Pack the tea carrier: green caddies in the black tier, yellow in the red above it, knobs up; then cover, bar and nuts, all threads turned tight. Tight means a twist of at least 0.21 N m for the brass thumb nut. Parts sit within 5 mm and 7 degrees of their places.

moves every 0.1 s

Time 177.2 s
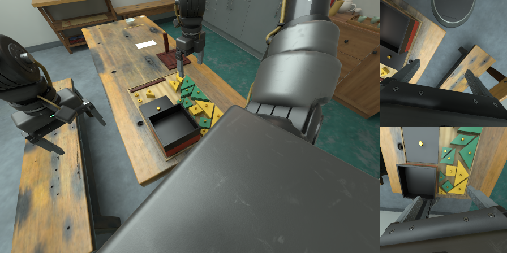C554 R501584384500600500563500578110e557494363 L427584301500600500437500422110e424481243 E450555

hold
E509499
E530497
E562493
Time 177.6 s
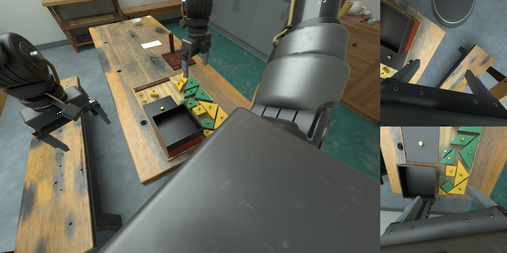C554 R510584384500600500568500574110e565494360 L431585306500600500432500426110e425481248 E454555

E596490
E625486
E643485
E651484
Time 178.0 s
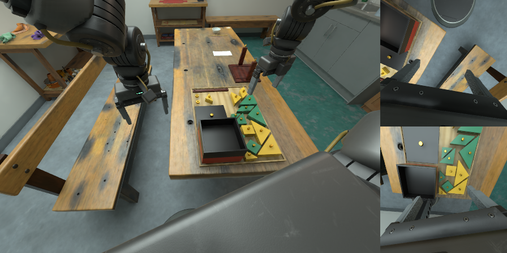C551 R572585367500600500592500539110e611494322 L467585329500600500408500461110e437481278 E478552

E644485
E625486
E596489
E560493
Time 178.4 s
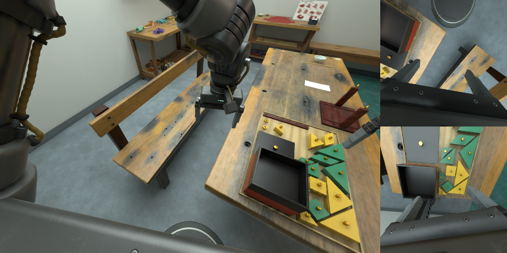C548 R635586304500600500598500481110e642496245 L526586332500600500402500519110e474483307 E512548

hold
hold
hold
hold
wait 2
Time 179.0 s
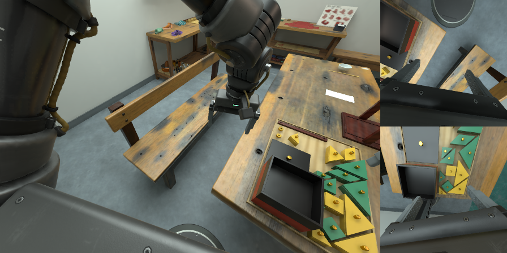C547 R639586295500600500597500474110e643496236 L533587330500600500403500526110e479483308 E516548

hold
R500496500e500496500 L500496500e500496500
R500489500e500490500 L500490500e500490500
R500481500e500482500 L500482500e500482500
R499475500e499477499 L499475499e499477499
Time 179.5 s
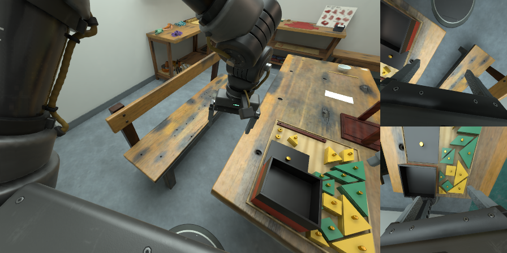C547 R639586295500600500597500474110e643496236 L533586330500600500403500526110e479483308 E516548

R499472500e498474499 L499471500e498474498
R499475499e499476499 L499474500e499476499
R500476500e500477500 L500476500e500477500
R500477500e500477500 L500477500e500477500
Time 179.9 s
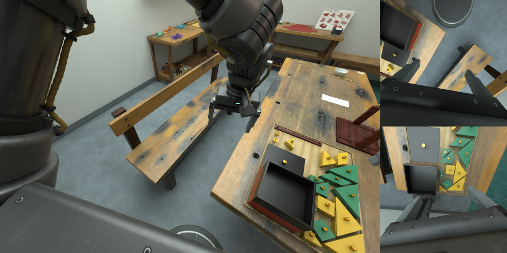C547 R639585295500600500597500474110e642495236 L533585330500600500403500526110e478482308 E516548

R500477500e500477500 L500477500e500477500
R500477500e500477500 L500477500e500477500
R500478500e500478500 L499478500e500478500
R500480500e501479501 L499481500e501479501
